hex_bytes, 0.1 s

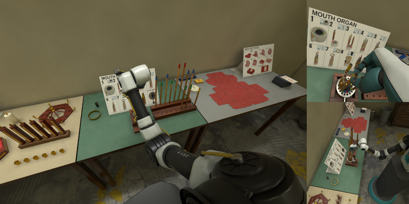R -115 469 566, -26 96 1, 3 0 100, 0, tips 16 36 124, 17 57 126, 7 45 63, -10 43 56, -22 42 50. Base. Head -32 44. Camera 762, 0 70 72, 100 0 0

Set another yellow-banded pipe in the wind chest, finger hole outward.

8017FD806800800800FFF800800800800800800800800800800800800800800800800800800800800
